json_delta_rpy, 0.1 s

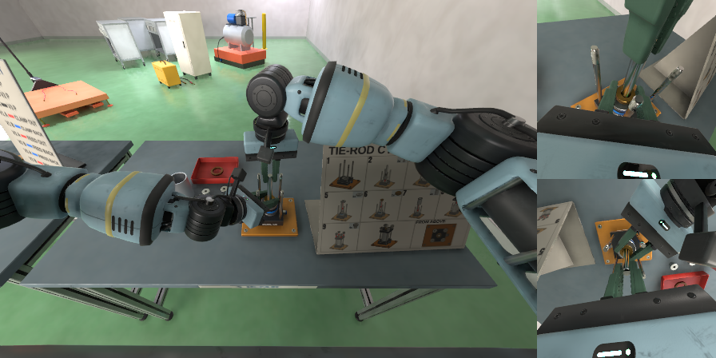R 519 -2 183, 0 1 -100, -12 99 1, 13. L 519 -2 98, 62 -63 -47, -71 -70 -1, 31. Base. Head 0 45. Camera 191 0 503, 71 0 -71, 0 -100 0

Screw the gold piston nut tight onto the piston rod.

{"right": {"rotation": {"roll": -0.1, "pitch": -0.1, "yaw": 12.0}, "grip": 0.00}, "left": {"grip": 0.21}}
